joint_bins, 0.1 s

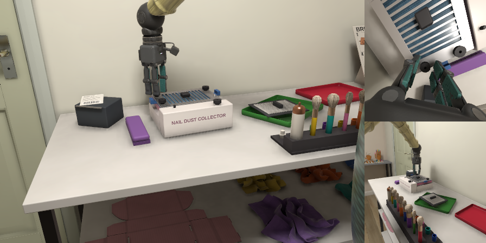R joints 128 -17 11 69 2 -57 166, 879 80 111, 0 0 -100, -55 84 0, 34. Torso joints 530. Base. Camera -50 513 387, 81 -46 -37, -51 -86 -4

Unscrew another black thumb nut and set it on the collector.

128 128 128 128 128 128 128 44 128 128 128 128
